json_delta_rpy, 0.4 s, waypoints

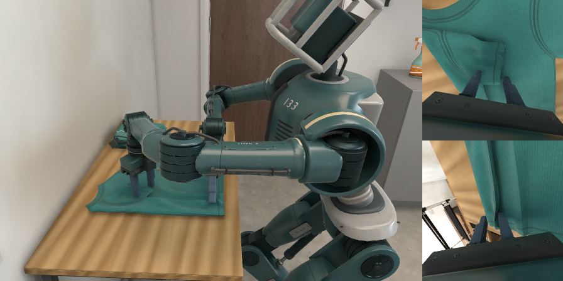R 305 56 792, -1 67 -74, -1 -74 -67, 24. L 510 4 786, -1 -1 -100, -56 -83 1, 48. Base. Camera 284 824 1373, 3 -89 -46, -100 -4 1

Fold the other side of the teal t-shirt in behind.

{"right": {"position": {"x": -0.1, "y": -34.4, "z": 8.1}, "rotation": {"roll": -4.1, "pitch": -0.4, "yaw": -0.2}}, "left": {"position": {"x": -0.2, "y": 0.5, "z": 41.2}}, "base": {"forward": 0.0, "left": 0.1, "turn_left": 0.0}}
